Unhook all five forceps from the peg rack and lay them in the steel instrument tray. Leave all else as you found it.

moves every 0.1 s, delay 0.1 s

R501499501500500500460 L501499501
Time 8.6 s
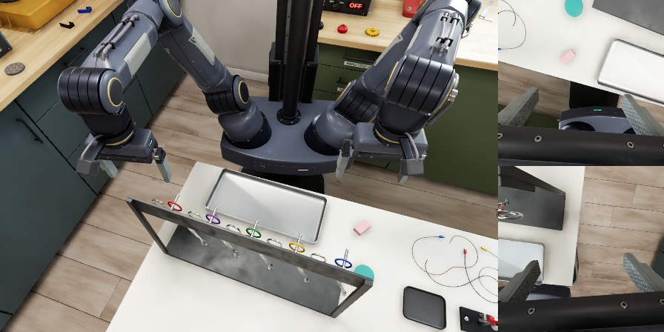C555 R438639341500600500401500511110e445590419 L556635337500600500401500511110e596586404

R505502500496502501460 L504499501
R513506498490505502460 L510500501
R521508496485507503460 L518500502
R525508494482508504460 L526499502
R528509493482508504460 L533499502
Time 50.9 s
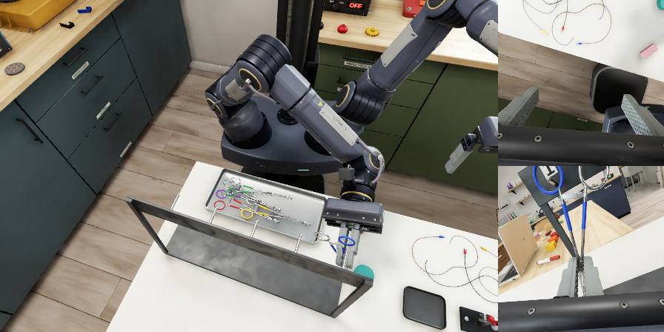C555 R541652298466513407415539536007e504603387 L612635339500600500401500511110e605587416

R498503519509510487500
R496504520510510487500
R494504521510510486500
R492505522510510487500
R492506523510510487500
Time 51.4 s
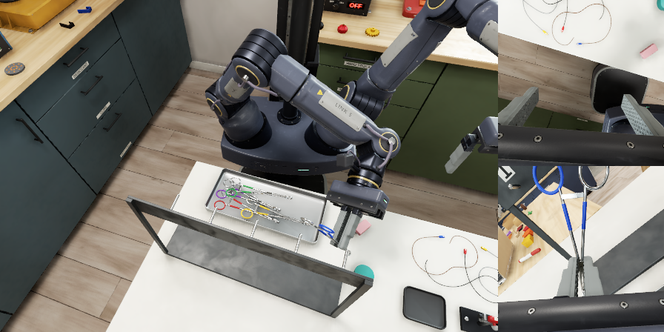C555 R539655310456541420437549560007e500600389 L612635339500600500401500511110e605587416

R492506523509510486500
R491507524509511486500
R489508524510511487500
R489508524510510487500e482496499
R489509524510510486500
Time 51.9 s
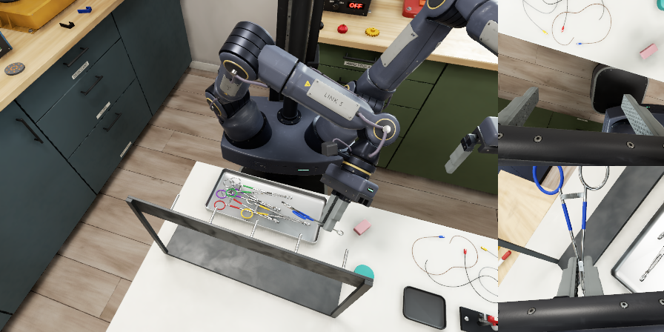C555 R535659321455562436460550577007e495597390 L612635339500600500401500511110e605587416

R488510524510510486500
R489510523510510486500
R490509522510510487500
R490510522510510487500
R490511521510510487500
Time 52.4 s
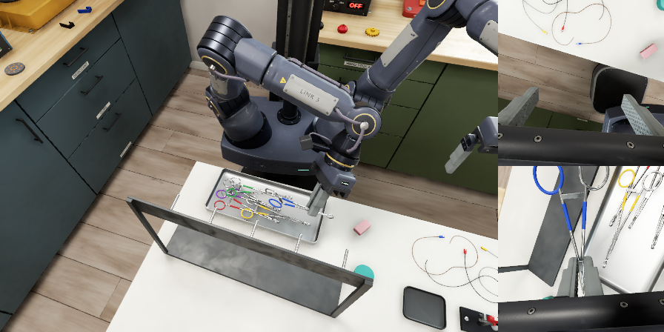C555 R530664333464582457487542590007e484595391 L612635339500600500401500511110e605587416

R490511519510510486500
R492511518510510486500
R493512517510510487500
R494512515510510487500
R496512513510510486500
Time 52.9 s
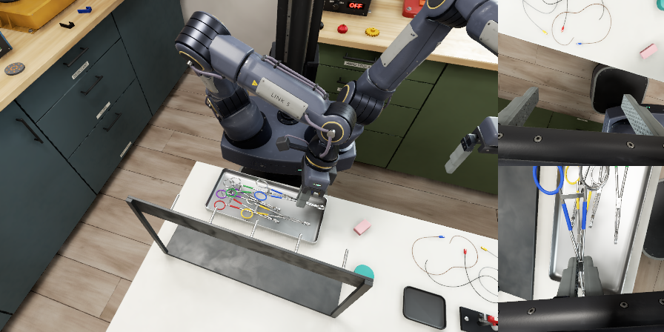C555 R525672343482596481516522596007e471594393 L612635339500600500401500511110e605587416

R497512511510510486500
R498512509509510487500
R499511506509509488500
R500507504506506491500
Re493504496
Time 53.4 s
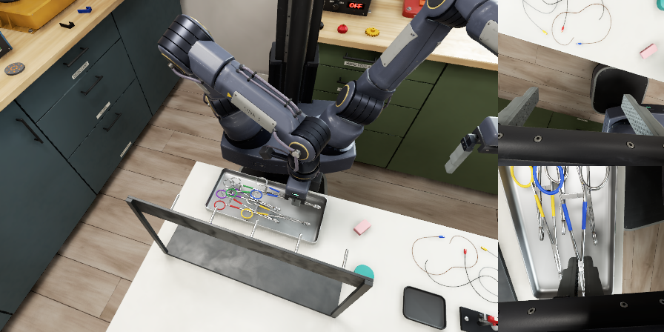C555 R525677346501600498534502594007e464595393 L612635339500600500401500511110e605587416

hold
R499500501500500500500
hold
R500504501
R500513501
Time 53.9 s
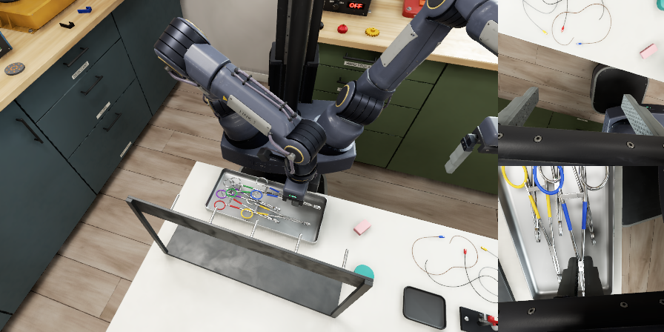C555 R525678347504600498535500594007e463596392 L612635339500600500401500511110e605587416

R500517501
R500513501
R500508501
hold
hold
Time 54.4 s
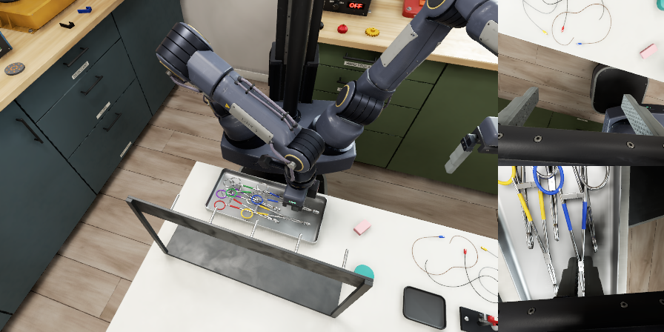C555 R525685347503600498535500594007e464597390 L612635339500600500401500511110e605587416

hold
R499499501500500500515
hold
hold
hold
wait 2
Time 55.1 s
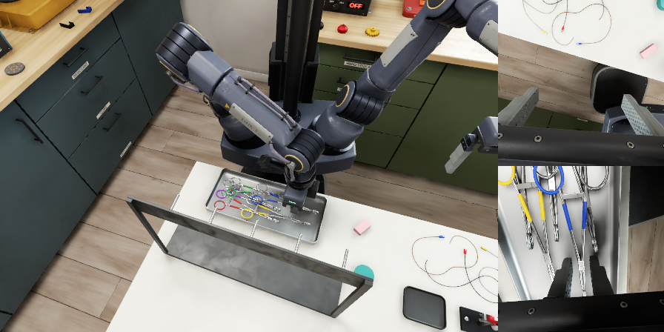C555 R525685347503600498535500594022e464597390 L612635339500600500401500511110e605587416

R499494501
R499483501
R500471502
R501461503
R501456505
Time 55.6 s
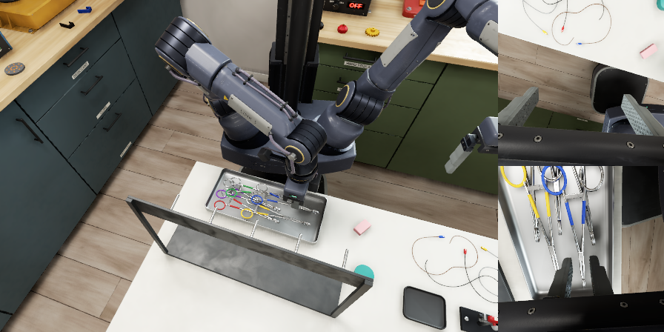C555 R525674347504600498535500594022e463594394 L612635339500600500401500511110e605587416

R502454507
R503457510e499495510
R503466511
R501477508
R501489505
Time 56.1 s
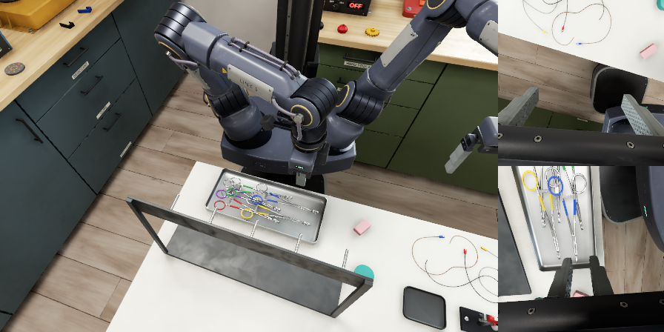C555 R527655351504600498535500594022e462592399 L612635339500600500401500511110e605587416

hold
hold
hold
hold
hold
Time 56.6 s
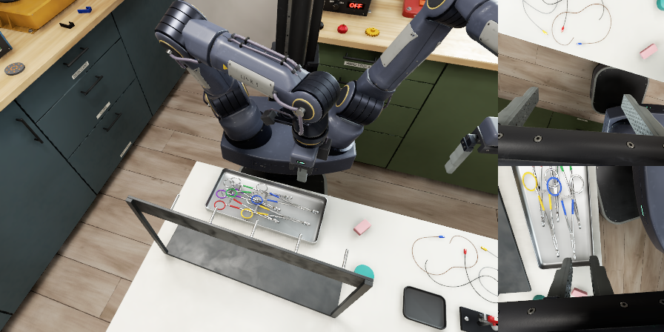C555 R527653351503600498535500594022e463591400 L612635339500600500401500511110e605587416

hold
R500500501
hold
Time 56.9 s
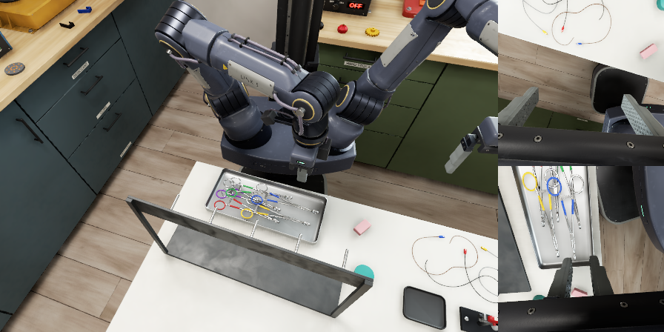C555 R527653351503600498535500594022e463591400 L612635339500600500401500511110e605587416

hold
hold
hold
hold
hold
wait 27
done
